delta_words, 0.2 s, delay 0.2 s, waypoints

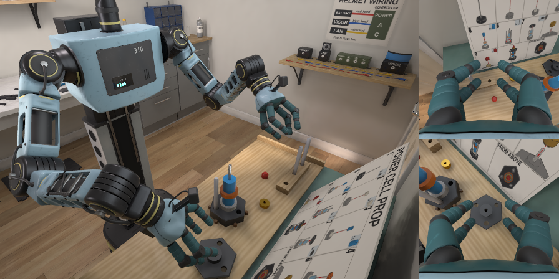R -17 448 289, 65 75 7, 12 0 -99, 52, tips 19 -34 131, 19 34 131, -19 34 131, -19 -34 131. L 214 348 561, 43 59 -68, -84 -1 -54, 28, tips 19 22 131, 19 -22 131, -19 -22 131, -19 22 131. Base. Camera 553, -1 56 83, 100 1 0

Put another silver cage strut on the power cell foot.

R right 0 tipaway 0 close 1t500500500i500500500m500500500r500500500 L right 42 down 30 away 24 ccw 12 close 1t500499500i500501500m500500500r500500500 B501499500
